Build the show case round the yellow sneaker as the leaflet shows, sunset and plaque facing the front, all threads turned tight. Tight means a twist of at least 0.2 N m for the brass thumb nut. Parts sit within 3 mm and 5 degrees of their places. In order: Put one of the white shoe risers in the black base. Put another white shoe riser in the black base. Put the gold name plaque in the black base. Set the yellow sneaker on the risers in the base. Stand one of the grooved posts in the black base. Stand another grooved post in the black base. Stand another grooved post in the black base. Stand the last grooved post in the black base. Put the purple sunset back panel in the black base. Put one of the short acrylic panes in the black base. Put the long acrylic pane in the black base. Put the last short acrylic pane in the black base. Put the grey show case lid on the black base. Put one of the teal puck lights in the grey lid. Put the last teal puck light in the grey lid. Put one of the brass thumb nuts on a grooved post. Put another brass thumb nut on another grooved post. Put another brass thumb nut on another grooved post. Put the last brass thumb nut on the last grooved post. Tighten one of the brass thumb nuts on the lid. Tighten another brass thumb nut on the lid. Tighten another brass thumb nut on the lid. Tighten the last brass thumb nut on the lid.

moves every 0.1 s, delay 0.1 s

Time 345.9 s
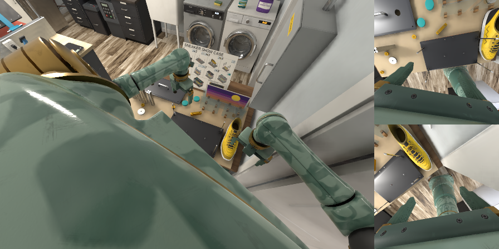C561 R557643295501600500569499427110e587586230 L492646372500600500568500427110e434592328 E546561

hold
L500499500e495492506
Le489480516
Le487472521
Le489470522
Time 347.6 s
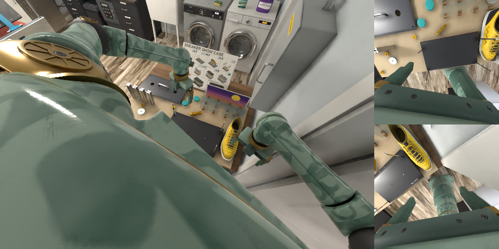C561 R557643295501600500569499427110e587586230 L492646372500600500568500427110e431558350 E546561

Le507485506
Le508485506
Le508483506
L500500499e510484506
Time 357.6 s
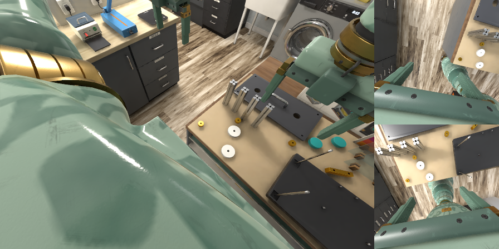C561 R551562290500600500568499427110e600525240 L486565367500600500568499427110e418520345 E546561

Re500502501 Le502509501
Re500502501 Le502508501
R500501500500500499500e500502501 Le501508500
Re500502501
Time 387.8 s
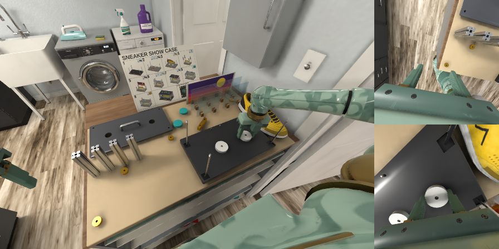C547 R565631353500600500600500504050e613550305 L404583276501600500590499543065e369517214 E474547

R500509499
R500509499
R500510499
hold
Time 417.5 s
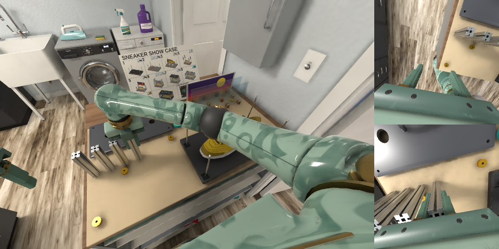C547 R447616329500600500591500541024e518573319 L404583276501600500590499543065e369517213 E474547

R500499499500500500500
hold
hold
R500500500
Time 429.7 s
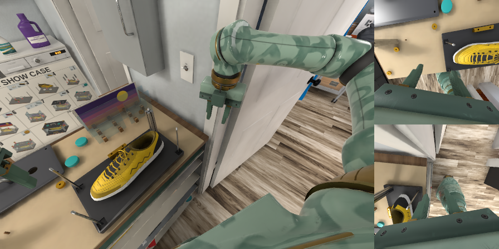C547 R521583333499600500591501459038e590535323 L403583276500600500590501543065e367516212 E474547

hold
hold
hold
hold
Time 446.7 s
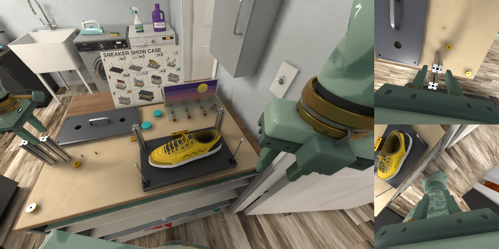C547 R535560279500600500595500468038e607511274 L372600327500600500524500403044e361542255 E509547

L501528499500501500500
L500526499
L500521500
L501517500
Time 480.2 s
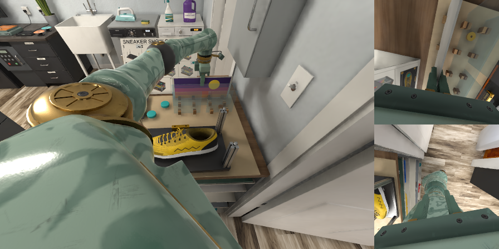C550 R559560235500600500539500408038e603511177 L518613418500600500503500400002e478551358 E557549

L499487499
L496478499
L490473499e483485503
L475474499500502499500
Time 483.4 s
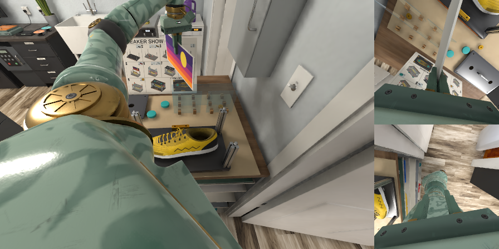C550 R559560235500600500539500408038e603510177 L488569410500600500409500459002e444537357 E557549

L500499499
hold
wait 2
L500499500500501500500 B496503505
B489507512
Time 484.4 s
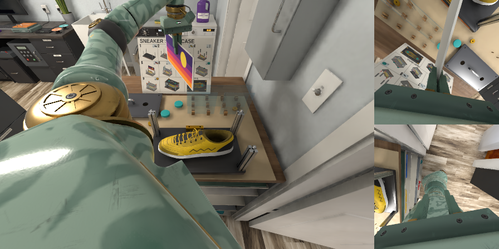C550 R559560235500600500539500408038e603511177 L488569410500600500408500460002e444537357 E557549

B465523540
B465523539
B467521536
B472518532
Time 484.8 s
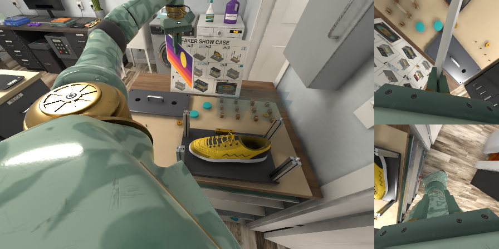C550 R559560235500600500539500408038e603510177 L488569410500600500408500460002e445537357 E557549

B478515526
B484511518
B491506509
hold
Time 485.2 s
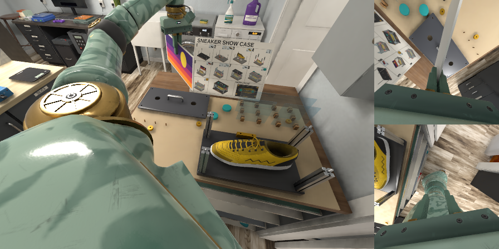C550 R559560235500600500539500408038e604510177 L488569410500600500408500460002e446537357 E557549

hold
hold
hold
hold
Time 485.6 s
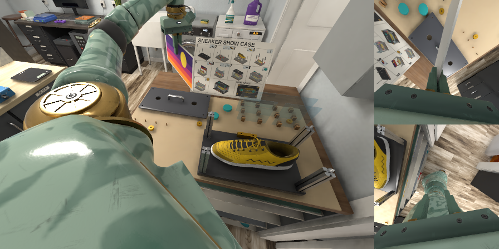C550 R559560235500600500539500408038e603510177 L488569410500600500408500460002e444537357 E557549

hold
hold
hold
hold
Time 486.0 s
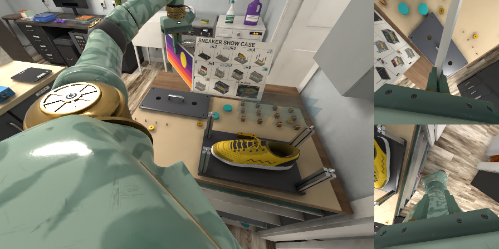C550 R559560235500600500539500408038e603510177 L488569410500600500408500460002e444537357 E557549

L500499499
L502499496500502500500
L504498491500504500500
L508497484500508500500
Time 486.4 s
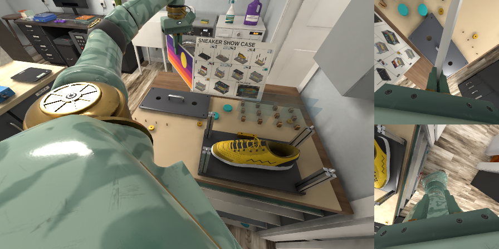C550 R559560235500600500539500408038e603510177 L489569409500600500408500462002e444537357 E557549

L513497477500512500500
L516497471500516500500
L519496467499518500500
L520495465499518500500
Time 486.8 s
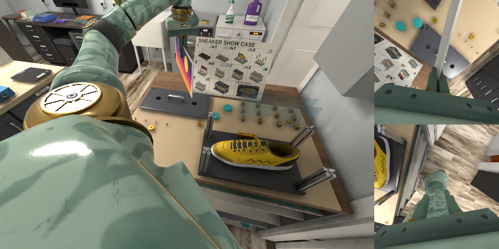C550 R559560235500600500539500408038e603511177 L496568397499600501401499484002e441538356 E557549

L520496465500519499500
L520496465500519499500
L520496465499519500500
L520495465499518500500
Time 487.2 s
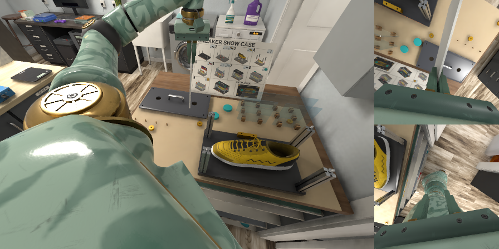C550 R559560235500600500539500408038e603511177 L503566384500600501400500509002e441538356 E557549

L521495465499519500500
L520496465499519500500
L520496465500519500500
L520496465500518499500e513494503
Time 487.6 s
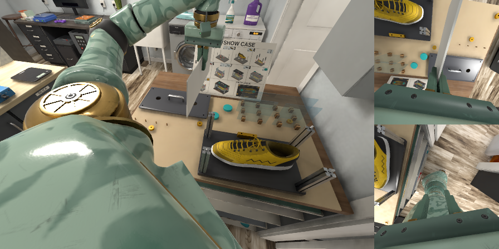C550 R559560235500600500539500408038e603510177 L512565368499600500407499537002e445537358 E557549

L520496465499518499500e514491503
L520496465499519500500e518490504
L520496465500519500500
L520495466500518500500
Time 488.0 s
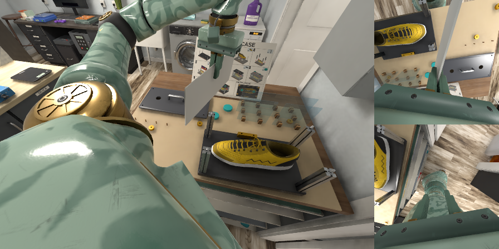C550 R558559235500600500539500408038e603510177 L521563351500600501423499564002e454533359 E557549

L520495465499518499500e523493502
L520496465499519499500e525493501
L520496465500519500500e530493500
L520497465500518500500e529491499
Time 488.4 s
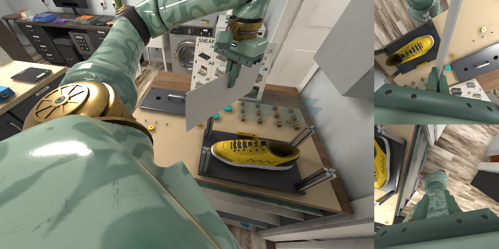C550 R559560235500600500539500408038e603510178 L529562338500600500441500581002e463531360 E557549

L520496466500518500500e529489498
L519496466500518500500
L519496465499518500500
L520496465499519499500
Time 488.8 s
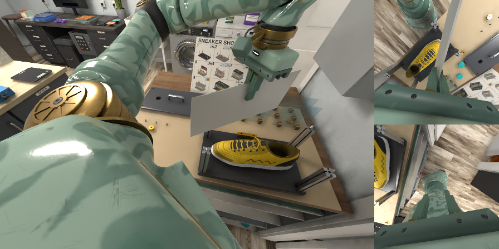C550 R559560235500600500539500408038e603510178 L539561321499600500469500595002e480527358 E557549

L520497465500518499500
L519499465500518500500
L519502466499518500500
L518507469499518499500
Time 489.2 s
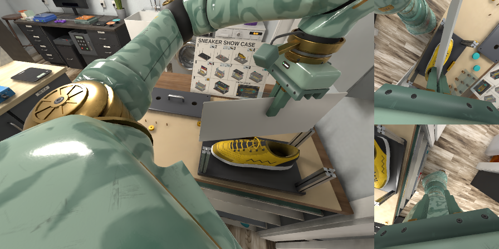C550 R559560235500600500539500408038e603510178 L547561308499600500494500600002e492526354 E557549

L515511473500516499500
L510515481500513500500
L506517488500510500500
L502515495500507500500
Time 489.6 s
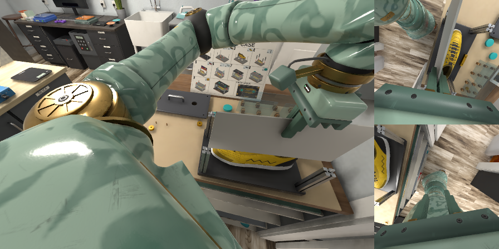C550 R559560235500600500539500408038e603510178 L553567297500600500518500598002e506533349 E557549

L500510498500504500500
L500505500
L500502500
hold
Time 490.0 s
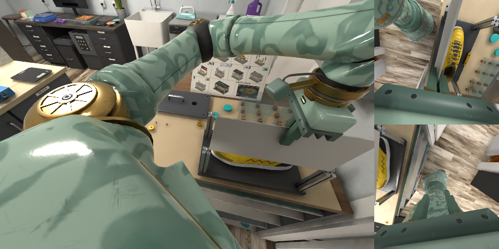C550 R559560235500600500539500408038e603510177 L553571297500600500521500598002e506536348 E557549

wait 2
L500500500
L500502502500500499500
L500504502
L500505501e499509501
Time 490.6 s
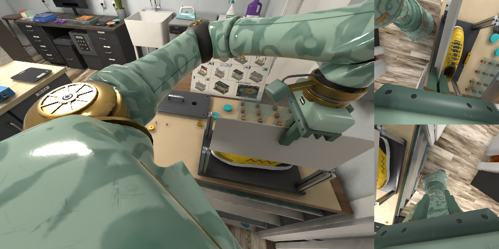C550 R559560235500600500539500408038e603510178 L553571298501600500521500598002e506537349 E557549

L500505500
L500504500
L500503500
L499502500
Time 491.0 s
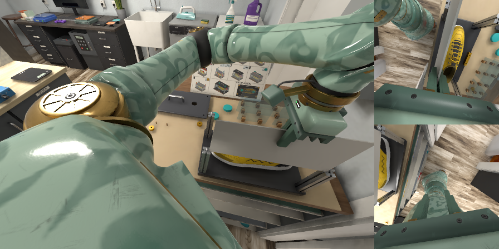C550 R559560235500600500539500408038e603511178 L553574298501600500521500598002e506540349 E557549

L499502500
L500503500
L500503499
hold
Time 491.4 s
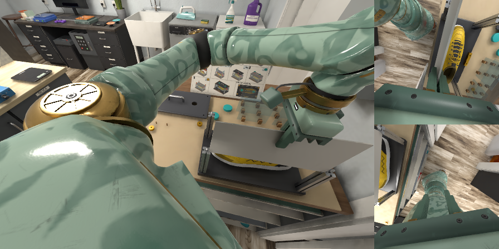C550 R559560235500600500539500408038e603511178 L553575298501600500521500598002e506541349 E557549

hold
hold
L499502500
L499507500499501499500
L500515500
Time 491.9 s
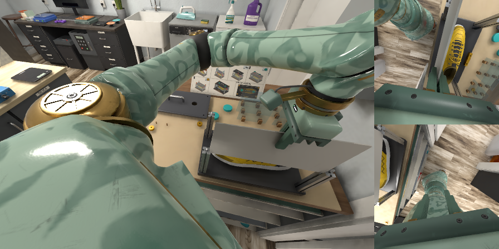C550 R559560235500600500539500408038e603511178 L553576298501600500521500598002e506542349 E557549

L500523500500500500500
L499531500
L499535499
L499534500e495533496
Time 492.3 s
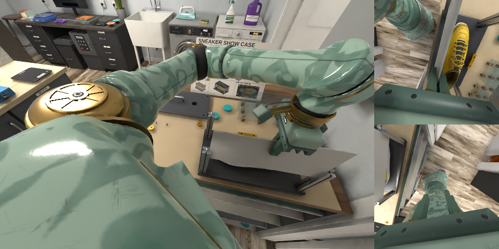C550 R559560235500600500539500408038e603511178 L553588298501600499522500598002e504554348 E557549

L500532500
L500528500
L499524499
L499520499
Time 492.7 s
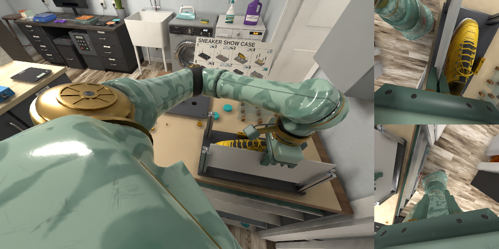C550 R559560235500600500539500408038e603510177 L553601298501600499522501598003e501565346 E557549

L499516500
L500511500
L500507500
hold
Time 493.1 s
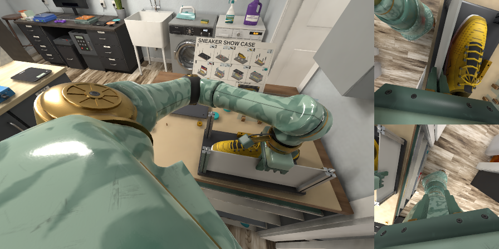C550 R559560235500600500539500408038e603510177 L553608298501600499522500598003e500570345 E557549

hold
hold
L499500500
L499500500500500500511
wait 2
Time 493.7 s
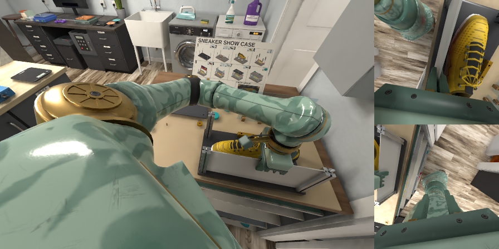C550 R559560235500600500539500408038e603510178 L553608298501600499522500598007e500570345 E557549

hold
L500498499
L500493499
L500487500
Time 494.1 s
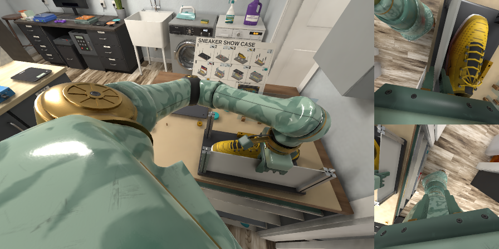C550 R559560235500600500539500408038e603510177 L553608298501600499522501598014e501569345 E557549

L499476500
L499467500500499500500
L500468501500494500500
L501474503500487500512e504477504
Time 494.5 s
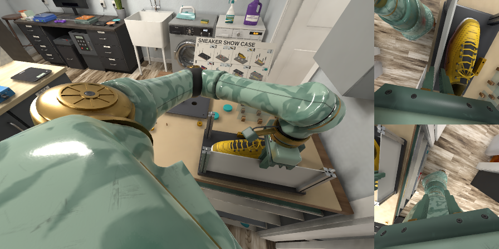C550 R559560235500600500539500408038e603510177 L553598298501600499521500598014e502561347 E557549

L502481506500483500500
L503486509500482500500
L504489512500482500500
L505491514500482500500
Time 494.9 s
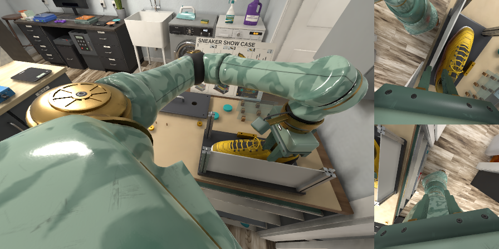C550 R559560235500600500539500408038e603510178 L554590300501600500498500600026e503552349 E557549

L505494516500482500500
L505495516500482500500
L505497516500482500500
L505498516500482500500
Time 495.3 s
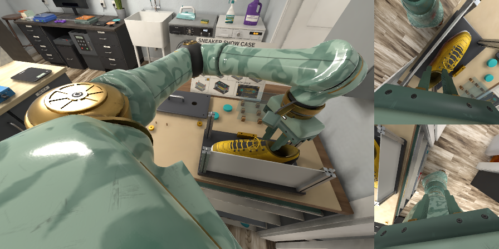C550 R559560235500600500539500408038e603510177 L557587307501600500471500596026e501548351 E557549

L505499517500482500500
L505499517500481500500
L505500516500481500500
L505500516500482500500
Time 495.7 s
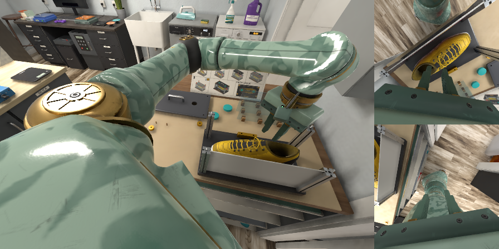C550 R559560235500600500539500408038e603510177 L559586315501600500442501582026e498545353 E557549

L505500516500482500500
L505501516501482500500
L505501517501482500500
L505501517500482500500
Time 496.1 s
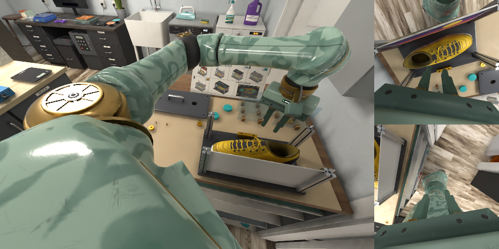C550 R559560235500600500539500408038e603510177 L561587321501600500425500566026e497543353 E557549

L505501516500482500500
L505501516500482500500
L505501516500482500500
L505501516500482500500
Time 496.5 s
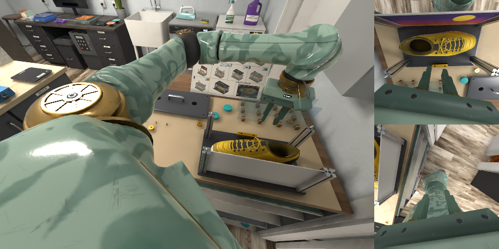C550 R559560235500600500539500408038e603510177 L564587329500600500410500543026e496542354 E557549

L505501516500482500500
L505501517500482500500e502502499
L505501517501482500500
L505501516501481500500
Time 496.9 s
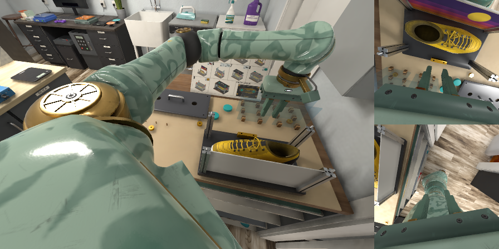C550 R559560235500600500539500408038e603511177 L566588336500600500401500516026e497542354 E557549

L505501516500482500500
L505501516500482500500
L505501516500482499500
L505501516500482499500
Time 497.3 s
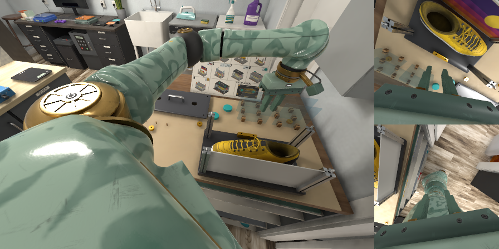C550 R559560235500600500539500408038e603511178 L569589343500600500401500488026e497541353 E557549

L505501516501482500500
L506501516501482500500
L506501516500482500500
L505500516500482500500
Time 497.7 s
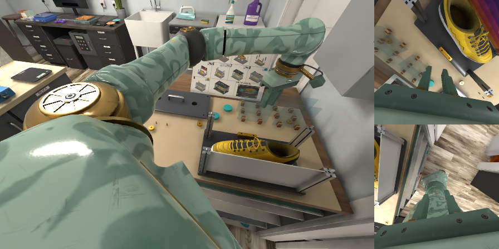C550 R559560235500600500539500408038e603511178 L572590351500600500409500458026e500540352 E557549

L505500516500482500500
L505501516500482500500
L505502516500481500500
L505502516501482499500
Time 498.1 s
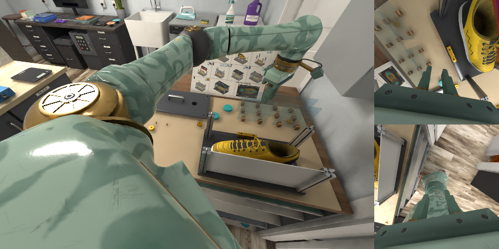C550 R559560235500600500539500408038e603511178 L574590358499600500422499437026e502540351 E557549

L505502516501482499500
L504502516500482500500
L505503515500482500500
L505505515501482500500
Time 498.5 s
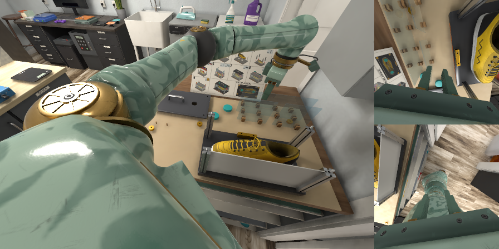C550 R559560235500600500539500408038e603511178 L576592366500600500445499416026e507540348 E557549

L504507513501483500500
L503508512500484500500
L503508508500487499500
L502508505501490499500
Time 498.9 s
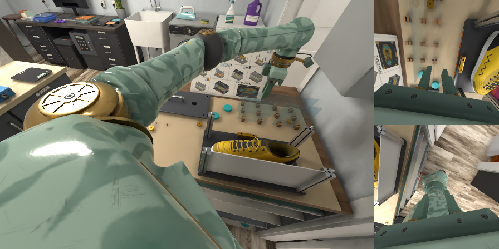C550 R559560235500600500539500408038e603511178 L578594371499600500466500406026e510540346 E557549

L500507502501493500500
L499506500500496500500
L500504500
L500502500
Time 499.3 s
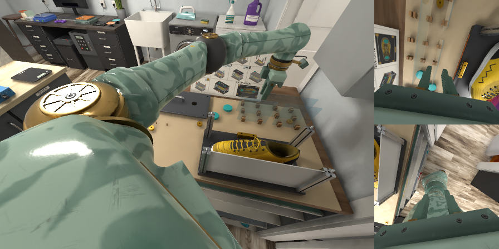C550 R559560235500600500539500408038e603511178 L579598372500600500477500403026e511542345 E557549

hold
hold
hold
L500505499
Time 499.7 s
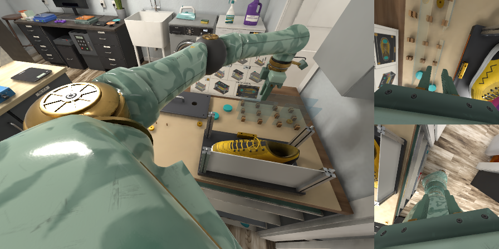C550 R559560235500600500539500408038e603511178 L579598372500600500477500403026e511542345 E557549

L500512499
L500521499
L500526499
L500526499
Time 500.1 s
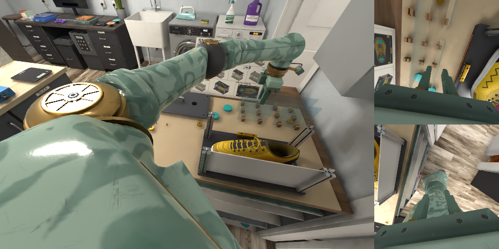C550 R559560235500600500539500408038e603511178 L579607372500600500477500403026e512547344 E557549

L500521499
L500514499
L499507500500499500474
hold
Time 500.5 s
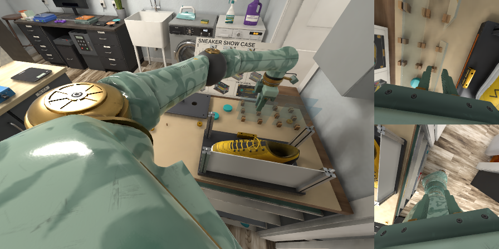C550 R559560235500600500539500408038e603511177 L579613372500600500477500403026e513550343 E557549

L500498500
hold
hold
hold
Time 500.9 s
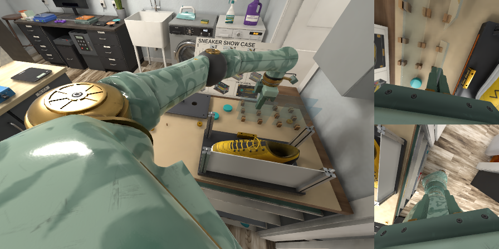C550 R559560235500600500539500408038e603511178 L579613372500600500478500403002e513550343 E557549

hold
hold
L499494500
L499488500
L499477499500501500500
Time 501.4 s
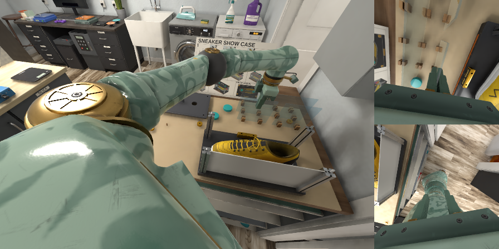C550 R559560235500600500539500408038e603511177 L579612372500600500478500403002e513550343 E557549

L498467498500503500500e494481507
L491460493500508500500
L483461487500513500500
L477467483500517500500
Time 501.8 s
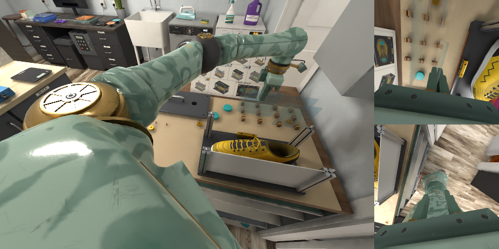C550 R559560235500600500539500408038e603510177 L576598370500600501469501405002e508543347 E557549

L474473481499518500500
L474479480499518501500
L474482480499518501500
L474483481499518501500
